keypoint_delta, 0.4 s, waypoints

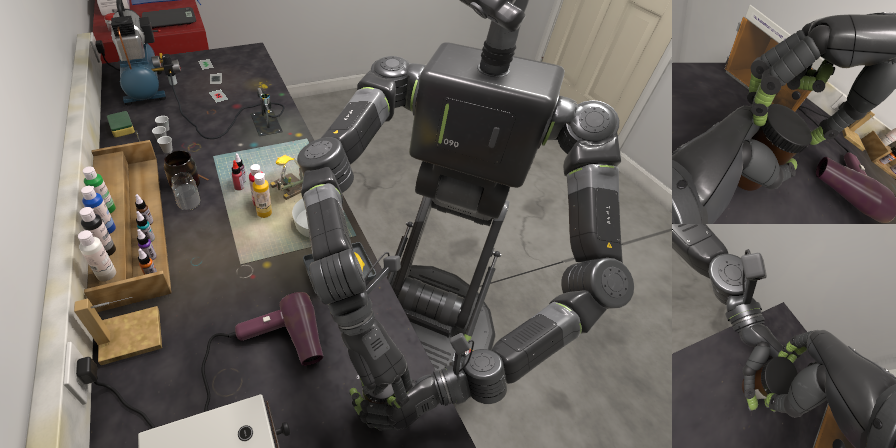R 86 743 351, 0 100 0, 63 0 -78, 55, tips 16 12 124, 24 81 126, 6 82 125, -10 43 56, -22 42 51. L 55 803 366, -82 34 46, 49 3 87, 20, tips 16 -27 122, 21 -64 124, 4 -60 123, -12 -64 121, -27 -75 109. Camera 856, 1 72 70, 100 -1 0

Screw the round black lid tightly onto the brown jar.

R498502500548500504455501500t503538490i498481497m500482496r500499500l501500500 L500500500493500487508501512t501474492i499510497m500500500r500503499l500504500
